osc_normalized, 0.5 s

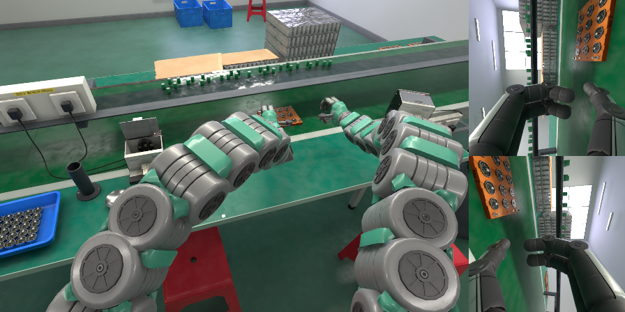R 982 -317 168, 94 31 -14, 13 4 99, 30, tips 0 -66 145, 12 -19 119, -12 -19 119. L 916 -76 167, 99 7 -14, -14 -1 -99, 29, tips 0 67 145, 12 21 107, -12 21 107. Camera 32 4 749, 72 4 -69, 5 -100 0

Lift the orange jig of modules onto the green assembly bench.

[0.169, 0.042, -0.102, 0.000, 0.000, 0.000, 0.54, 0.000, 0.000, 0.000, 0.000, -0.006, -0.058, 0.000, -0.006, -0.058, 0.170, 0.004, -0.108, 0.000, 0.000, 0.000, 0.55, 0.000, 0.000, 0.000, 0.000, 0.000, 0.000, 0.000, 0.000, 0.000]
